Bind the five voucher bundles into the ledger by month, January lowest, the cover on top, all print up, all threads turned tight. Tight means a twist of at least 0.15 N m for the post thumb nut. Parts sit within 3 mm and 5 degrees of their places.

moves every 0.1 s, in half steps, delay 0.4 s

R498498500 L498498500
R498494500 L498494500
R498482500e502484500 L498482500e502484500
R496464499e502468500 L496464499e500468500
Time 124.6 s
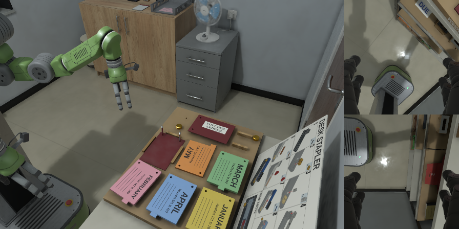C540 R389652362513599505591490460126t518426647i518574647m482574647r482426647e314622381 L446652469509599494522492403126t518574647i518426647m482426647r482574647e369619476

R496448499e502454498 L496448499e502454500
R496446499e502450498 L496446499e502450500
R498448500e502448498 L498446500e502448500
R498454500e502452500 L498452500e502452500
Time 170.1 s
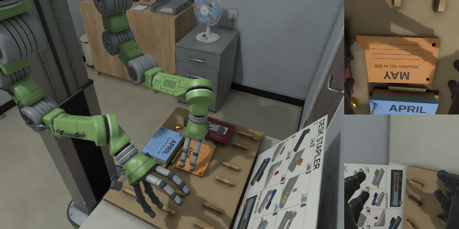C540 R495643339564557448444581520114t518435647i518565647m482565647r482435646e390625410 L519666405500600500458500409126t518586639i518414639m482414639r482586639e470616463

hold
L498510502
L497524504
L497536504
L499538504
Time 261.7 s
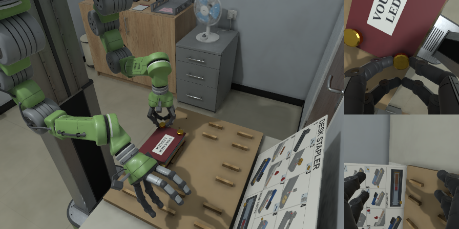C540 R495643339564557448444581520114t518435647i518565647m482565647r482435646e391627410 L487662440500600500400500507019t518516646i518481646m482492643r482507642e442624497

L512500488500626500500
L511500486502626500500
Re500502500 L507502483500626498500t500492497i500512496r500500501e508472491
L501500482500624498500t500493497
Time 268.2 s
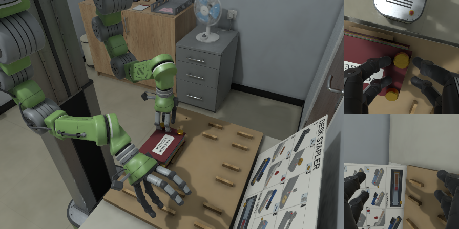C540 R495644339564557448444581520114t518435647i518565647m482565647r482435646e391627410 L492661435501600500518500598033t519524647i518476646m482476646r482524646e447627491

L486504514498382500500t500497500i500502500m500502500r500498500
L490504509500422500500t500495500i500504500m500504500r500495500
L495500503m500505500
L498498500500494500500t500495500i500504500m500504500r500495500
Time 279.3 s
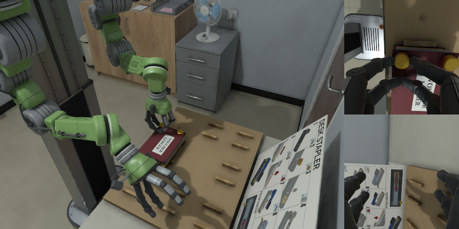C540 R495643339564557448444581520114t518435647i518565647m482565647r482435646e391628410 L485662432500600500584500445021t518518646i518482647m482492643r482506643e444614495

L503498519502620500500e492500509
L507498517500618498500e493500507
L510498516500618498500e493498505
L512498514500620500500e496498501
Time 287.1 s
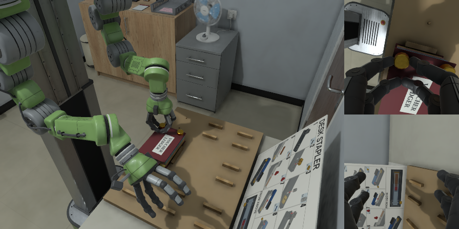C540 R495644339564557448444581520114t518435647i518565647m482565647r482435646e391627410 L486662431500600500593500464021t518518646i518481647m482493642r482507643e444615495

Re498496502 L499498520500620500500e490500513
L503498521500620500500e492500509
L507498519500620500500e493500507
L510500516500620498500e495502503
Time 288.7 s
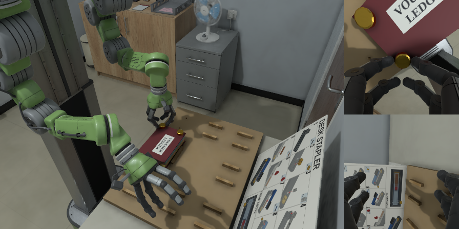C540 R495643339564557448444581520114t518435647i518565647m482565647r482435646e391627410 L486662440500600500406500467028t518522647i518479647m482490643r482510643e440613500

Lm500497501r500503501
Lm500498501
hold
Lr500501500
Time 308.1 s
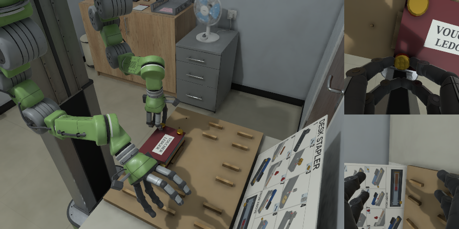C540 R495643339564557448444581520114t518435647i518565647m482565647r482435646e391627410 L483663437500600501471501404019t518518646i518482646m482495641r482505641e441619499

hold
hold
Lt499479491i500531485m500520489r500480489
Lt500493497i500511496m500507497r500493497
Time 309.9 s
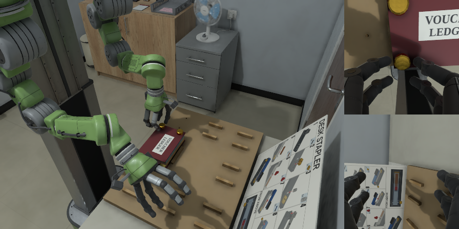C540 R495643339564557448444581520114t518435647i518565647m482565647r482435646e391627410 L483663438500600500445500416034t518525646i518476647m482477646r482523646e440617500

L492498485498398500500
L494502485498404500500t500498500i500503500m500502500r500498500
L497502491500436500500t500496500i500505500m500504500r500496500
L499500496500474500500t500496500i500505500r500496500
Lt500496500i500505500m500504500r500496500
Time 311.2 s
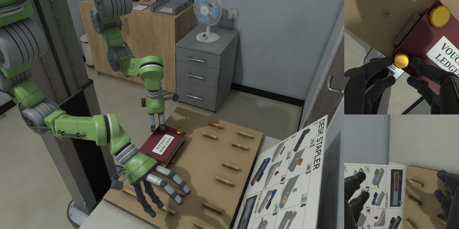C540 R495643339564557448444581520114t518435647i518565647m482565647r482435646e391627410 L482663435501600500516500401023t518519647i518480647m482483646r482517646e442622498

L498496502500502500500i500539476m500524485r500476485
Re500498500 L499496504500516500500e500506500
L499496506500532500500
L497496508500542498500
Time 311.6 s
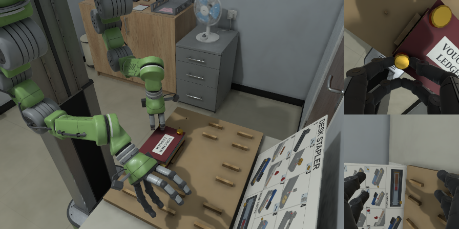C540 R495643339564557448444581520114t518435647i518565647m482565647r482435646e391627410 L482663435500600500516500401019t518517646i518483646m482495641r482505641e442622498

L497496508500540498500
L497496506500526500500
hold
hold
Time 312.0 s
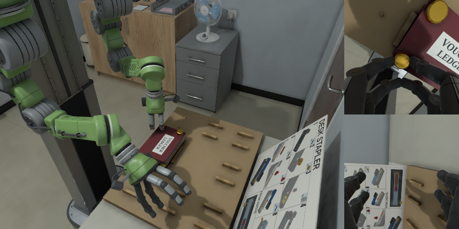C540 R495644339564557448444581520114t518435647i518565647m482565647r482435646e391627410 L482663436500600500502500400018t519517646i518483646m482495641r482505641e442622498

hold
Lt499486494i500521491m500513493r500487493
Lt500501500i500501500m500501500r500499500
Li500499500m500499500r500501500
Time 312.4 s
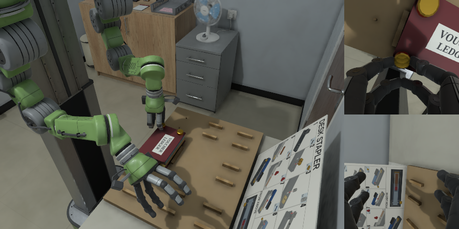C540 R495644339564557448444581520114t518435647i518565647m482565647r482435646e391627410 L482663436500600500487500401018t520517646i518483646m482495641r482505641e442621498

Lt500501500i500499500m500499500r500501500
Lt500501499i500499499m500499499r500501499
Lt500502500i500498500m500498500r500502500
Lt500505500i500496500m500490502r500510502
Lt499505500i500495500m500487504r500513504
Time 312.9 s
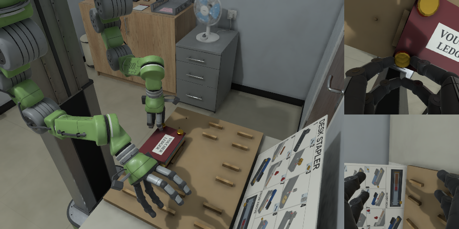C540 R495643339564557448444581520114t518435647i518565647m482565647r482435646e391627410 L482663437500600500487500401022t520520646i518481646m482493642r482507642e442621499

Lt499502500i500497500m500487504r500513504
Lm500491503r500509503
Lt500499501m500495502
Lm500497501r500503501
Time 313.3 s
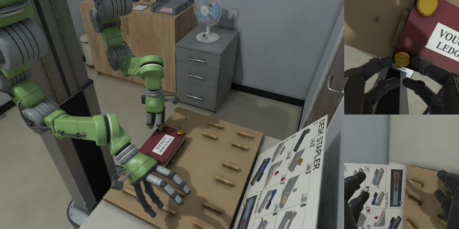C540 R495643339564557448444581520114t518435647i518565647m482565647r482435646e391627410 L482663436500600500486500401029t519523646i518478646m482488642r482512642e442621499

hold
hold
L502490502498500498500t500503499i500497500m500497500r500503500
L508480503499500496500t500508499i500492500m500491500r500509500
L524478504495500491500t500513500i500486500m500486500r500514500
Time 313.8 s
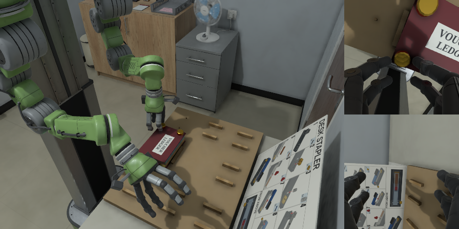C540 R495643339564557448444581520114t518435647i518565647m482565647r482435646e391627410 L482663436500600500486500401032t519524647i518476646m482476646r482524646e442621499

L541480507494500485500t500516500i500483500m500483500r500517500
L565480511492500474500t500517500i500483500m500483500r500517500
L585478512489500466500i500488500
L599476514486500461500t500506500
L607474516485500459500
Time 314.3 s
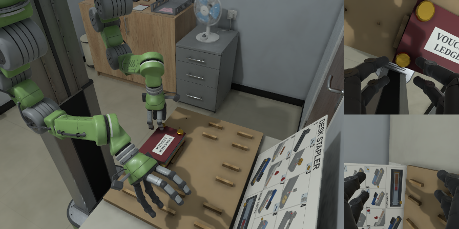C540 R495643339564557448444581520114t518435647i518565647m482565647r482435646e391627410 L484660437503600499486499401046t519531646i518469646m482469646r482531647e442620499

L611474516485500455500
L611474516485500455500
L611474516485500455500
L613474517485500455500
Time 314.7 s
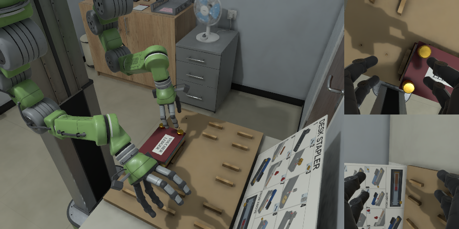C540 R495643339564557448444581520114t518435647i518565647m482565647r482435646e391627410 L501656439524597491486495401079t519548646i518453646m482453647r482547647e440624499

L609476516485500457500
L601476515486500459500
L585480512488500464500
L567484509491500470500
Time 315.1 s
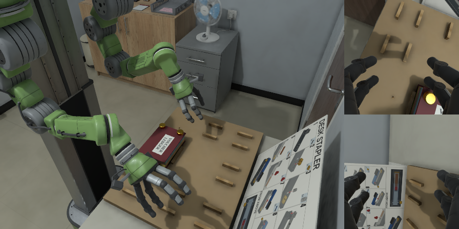C540 R495643339564557448444581520114t518435647i518565647m482565647r482435646e391627410 L525650442551584482483489402080t519548646i518453646m482453646r482547647e439630498

L545490508493498481500
L528494505496498487500
L512496502497500493500
hold
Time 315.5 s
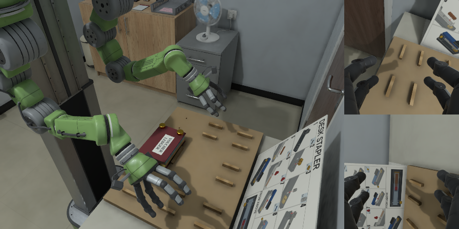C540 R495643339564557448444581520114t518435647i518565647m482565647r482435646e391627410 L546645444571566475479485403080t519548646i518452646m482452646r482547647e440634495

hold
hold
hold
hold
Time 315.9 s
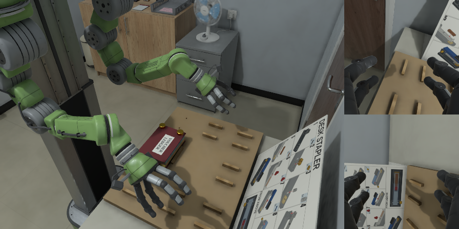C540 R495644339564557448444581520114t518435647i518565647m482565647r482435646e391627410 L553644445577558473478484404080t519548646i518452646m482452646r482547647e441635495

hold
hold
hold
hold
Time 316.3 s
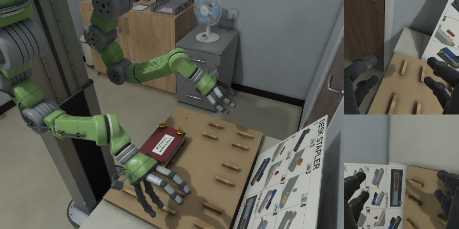C540 R495643339564557448444581520114t518435647i518565647m482565647r482435646e391627410 L553643445577557473478483404080t519548646i518452646m482452646r482547647e441635495

hold
hold
hold
hold
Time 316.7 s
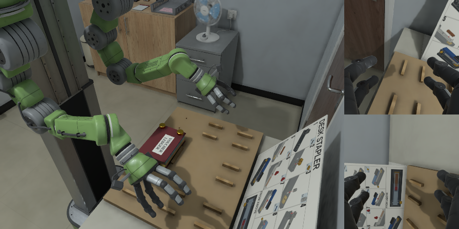C540 R495643339564557448444581520114t518435647i518565647m482565647r482435646e391627410 L553644445577557473478483404080t519548646i518452646m482452646r482547647e441635495

done
